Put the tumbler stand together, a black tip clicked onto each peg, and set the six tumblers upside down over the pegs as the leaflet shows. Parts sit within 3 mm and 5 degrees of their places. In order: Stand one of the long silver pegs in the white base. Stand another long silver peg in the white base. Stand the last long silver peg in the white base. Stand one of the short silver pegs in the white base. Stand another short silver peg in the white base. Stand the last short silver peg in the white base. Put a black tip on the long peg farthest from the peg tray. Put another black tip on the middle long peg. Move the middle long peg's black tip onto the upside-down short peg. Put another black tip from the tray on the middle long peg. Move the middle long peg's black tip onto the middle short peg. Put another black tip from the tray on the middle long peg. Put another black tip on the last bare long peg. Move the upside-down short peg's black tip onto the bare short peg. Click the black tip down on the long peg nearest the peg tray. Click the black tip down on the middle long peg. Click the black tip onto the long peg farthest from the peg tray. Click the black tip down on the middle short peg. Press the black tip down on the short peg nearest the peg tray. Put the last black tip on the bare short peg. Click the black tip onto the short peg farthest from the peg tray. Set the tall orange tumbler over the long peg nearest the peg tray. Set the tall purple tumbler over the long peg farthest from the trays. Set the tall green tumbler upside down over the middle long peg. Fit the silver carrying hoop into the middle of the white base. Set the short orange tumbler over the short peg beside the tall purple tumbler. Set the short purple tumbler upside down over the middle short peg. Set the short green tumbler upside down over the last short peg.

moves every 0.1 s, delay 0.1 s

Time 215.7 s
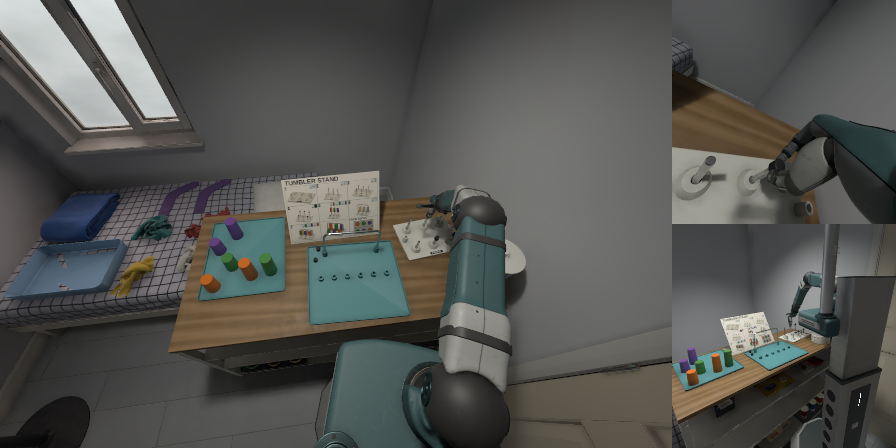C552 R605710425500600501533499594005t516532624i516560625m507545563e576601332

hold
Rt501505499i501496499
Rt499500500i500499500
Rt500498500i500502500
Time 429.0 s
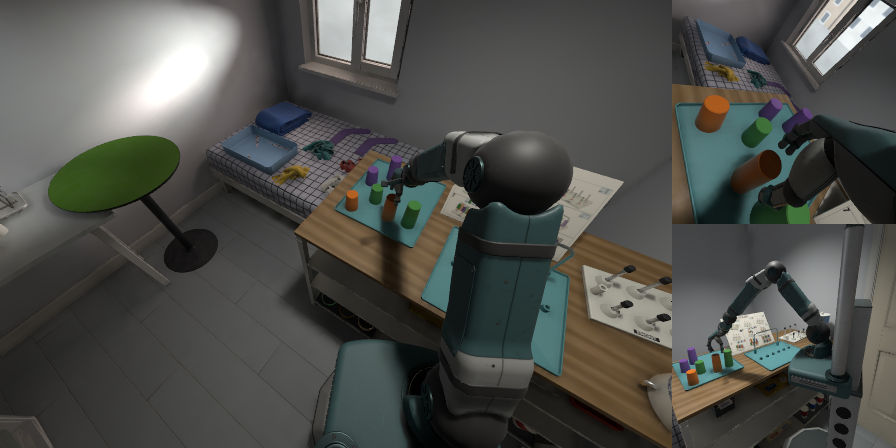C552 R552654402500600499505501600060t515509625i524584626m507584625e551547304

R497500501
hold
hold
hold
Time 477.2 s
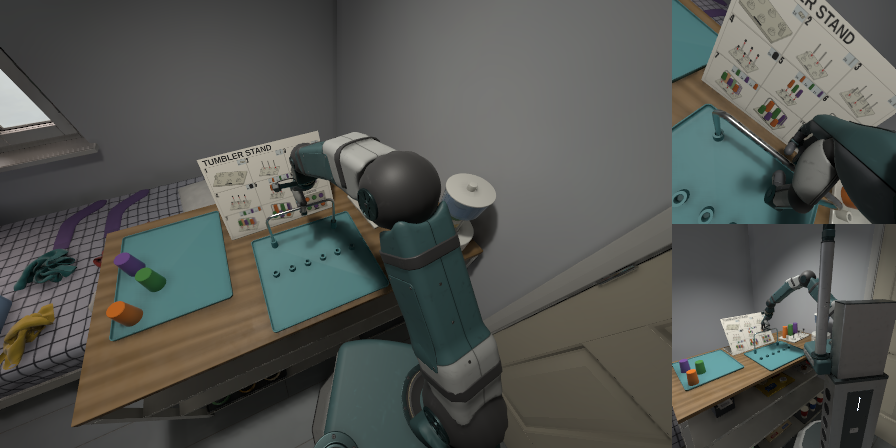C552 R472652380507594467466533588015t517526606i517568607m506544574e519553304

Ri500495500
Rt500501500i500495500
Rt500497500i501495500
Ri501495500
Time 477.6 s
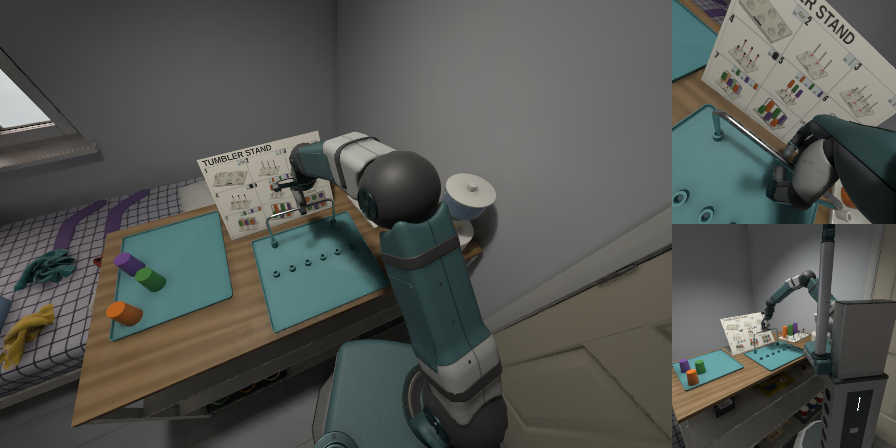C552 R472652380507594467466533588007t518531606i518562608m506544574e519553304

Rt500496500i501495500
Ri500495500
Ri500495500
Rt499500500
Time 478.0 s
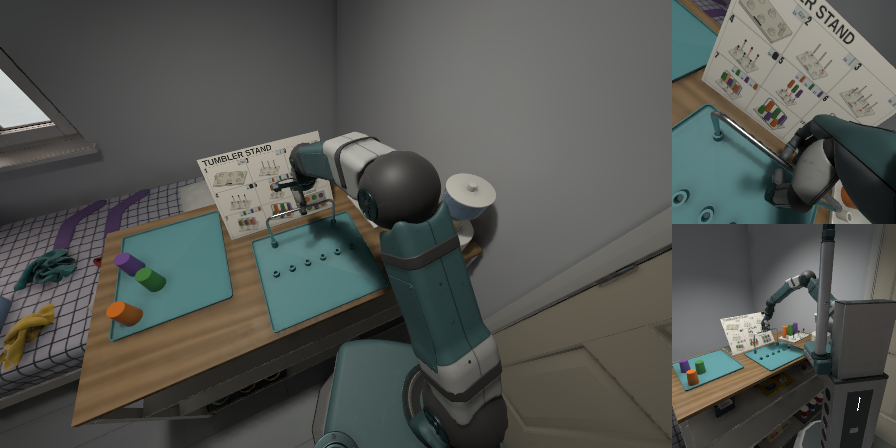C552 R472652380507594467466533588008t518527606i519555608m506544574e519553304

Rt500504499i501497498
Rt500509498i501494496m500500497
Rt501512496i502491494
Rt501510496i502492495m500500497
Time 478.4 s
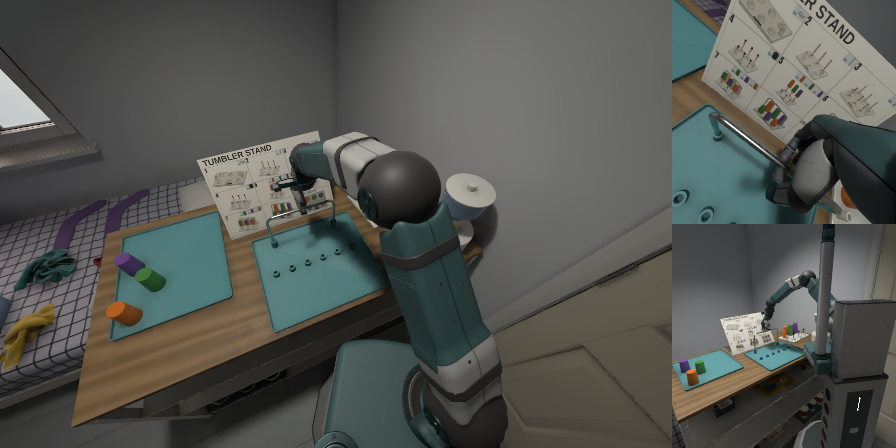C552 R472652380507594467466533588003t517530606i519552607m506544573e519553304

Rt501510495i502490494m500500497
R501496500t501509496i502489494m500500497
R501490500500500500500i503488493m500500497
R500483500m500500497
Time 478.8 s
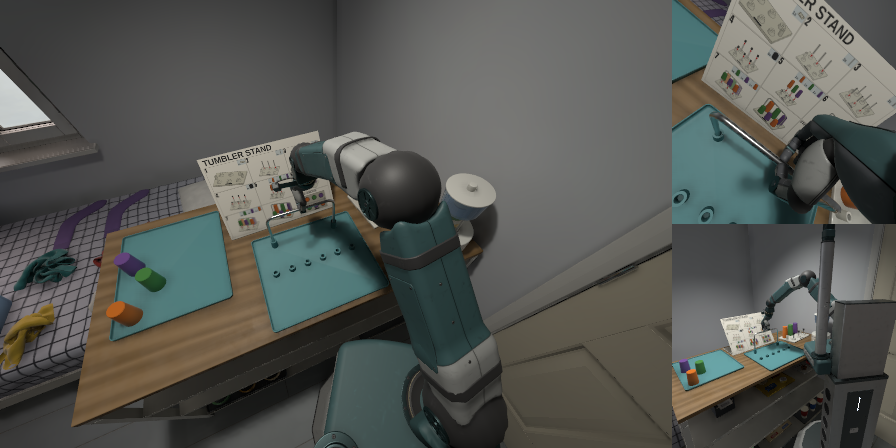C552 R472652380507594467466533588000t518535606i519552608m507544569e520553304

R500480500
R502480500m500500497
R505479502
R514478506501500499500m500500497
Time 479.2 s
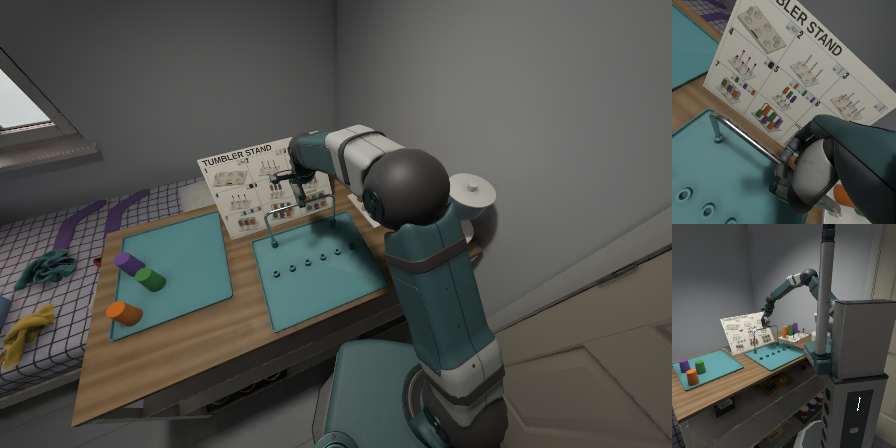C552 R472644380507594467466533588000t518535606i519552608m507544566e521551302

R528478512502500499500
R538479516502500498500
R544480519503499498500
R546482520504497497500
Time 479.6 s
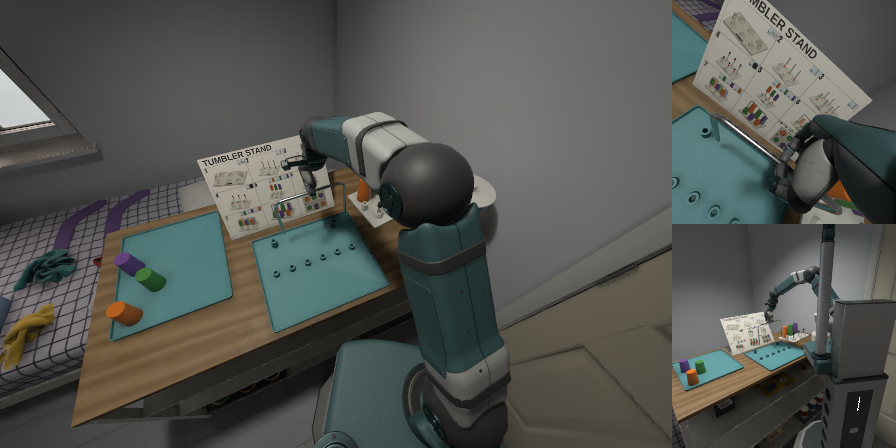C552 R482635385509595469467532589000t518535606i519552608m507544563e526548300

R549487520504496496500
R550491521503496496500
R549495522504496496500
R549496523504496495500
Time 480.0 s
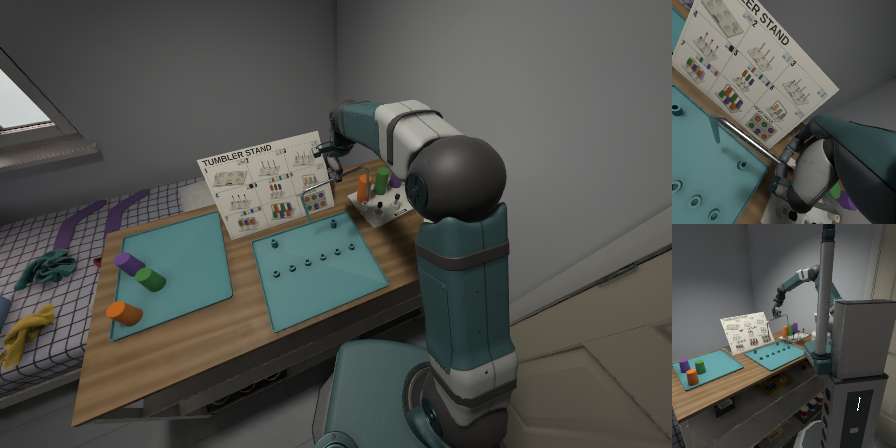C552 R505629395515596476463528589000t518535606i519552608m507544563e535546302

R549495522504495495500
R549494522503496495500
R549493523503497495500
R548494523503497495500
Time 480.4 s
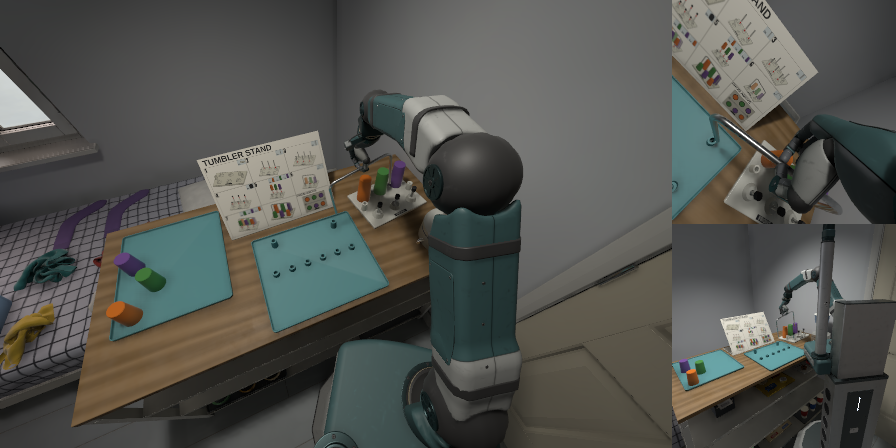C552 R525627405523596482460526588000t518535606i519552608m507544563e541548306

R545494522503498496500
R538495518502500497500
R527497513
R517498508501500499500
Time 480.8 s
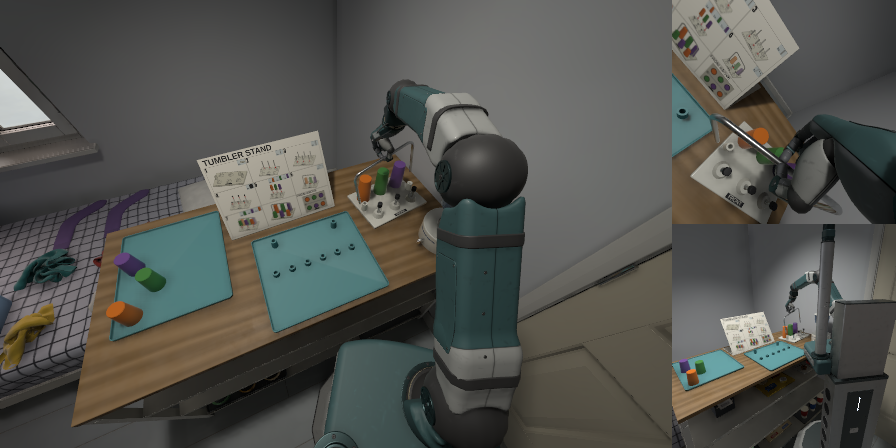C552 R541625412528595485460526588000t518535606i519552608m507544563e545551309

R510498504501500499500
R505499501i503488491m500501499
hold
R501500500
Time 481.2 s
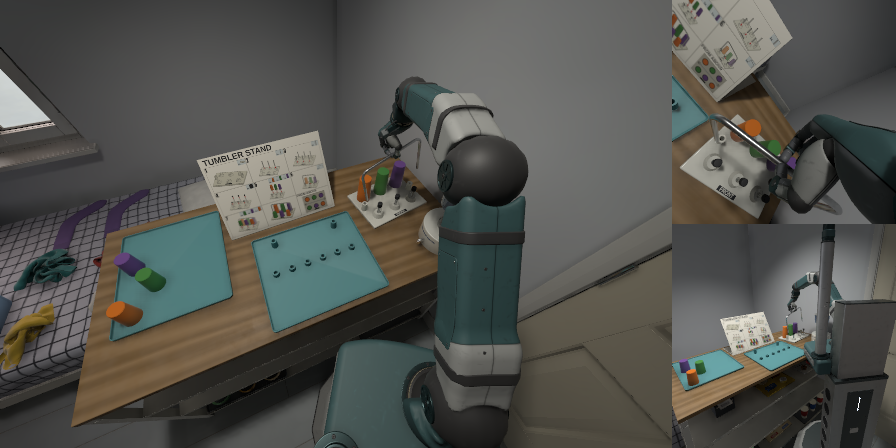C552 R546624415529595486460525588000t518535606i519552608m507544563e547553311

hold
hold
R501507502499501500500
R502514505497501500500
